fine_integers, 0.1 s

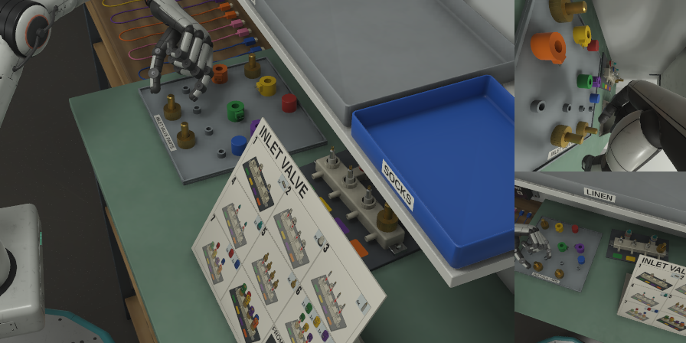R 516 284 88, -41 -66 -64, 84 -55 3, 44, tips 21 22 177, 22 111 178, 9 62 105, -14 57 94, -30 55 84. Base. Camera 407 -1131 1130, 14 72 -68, 98 -22 -3
51565,28439,8762,22127,11789,-10231,4351,2100,2151,17685,2179,11114,17776,896,6151,10521,-1378,5747,9356,-3042,5519,8433,0,0,0

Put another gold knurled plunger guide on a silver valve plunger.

50517,29922,8155,22393,11631,-10387,4404,2025,2081,17682,2185,11182,17768,827,6154,10474,-1384,5760,9298,-3008,5551,8344,2,0,4
